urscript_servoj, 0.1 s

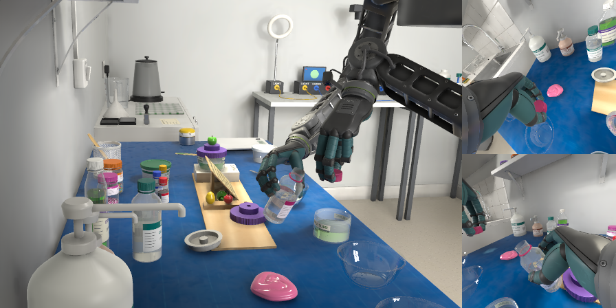R joints -18 42 -39 108 137 -5 -72, 313 -62 103, 5 74 -67, 93 20 29, 44, tips 16 16 124, 22 75 126, 4 74 125, -12 71 122. L joints -10 14 -56 128 -40 -115 89, 269 87 188, 0 0 -100, -67 -75 0, 25, tips 15 -30 124, 24 -68 125, 6 -71 125, -10 -43 56. Torso joints 494. Base. Camera 584 889 433, -15 -96 -25, -99 14 3
servoj([-0.3123, 0.7329, -0.6865, 1.8798, 2.3856, -0.0870, -1.2623]) # right
rq_move(139) # right
set_thumb([0.016, 0.016, 0.124]) # right
set_index([0.022, 0.075, 0.126]) # right
set_middle([0.004, 0.074, 0.125]) # right
set_ring([-0.012, 0.071, 0.122]) # right
servoj([-0.1727, 0.2489, -0.9718, 2.2312, -0.7052, -2.0112, 1.5517]) # left
rq_move(189) # left
set_thumb([0.015, -0.030, 0.124]) # left
set_index([0.024, -0.068, 0.125]) # left
set_middle([0.006, -0.071, 0.125]) # left
set_ring([-0.010, -0.043, 0.056]) # left
set_torso([0.494])
set_base([0.000, 0.000, 0.0000])

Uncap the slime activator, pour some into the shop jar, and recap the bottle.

servoj([-0.1465, 0.6785, -0.8080, 1.7807, 2.4724, -0.1253, -1.0944]) # right
rq_move(178) # right
set_thumb([0.018, 0.054, 0.113]) # right
set_index([0.021, 0.053, 0.120]) # right
set_middle([0.004, 0.063, 0.122]) # right
set_ring([-0.011, 0.067, 0.120]) # right
servoj([-0.1723, 0.2487, -0.9707, 2.2338, -0.7042, -2.0137, 1.5488]) # left
rq_move(228) # left
set_thumb([0.016, -0.045, 0.119]) # left
set_index([0.022, -0.060, 0.123]) # left
set_middle([0.006, -0.064, 0.123]) # left
set_ring([-0.010, -0.042, 0.057]) # left
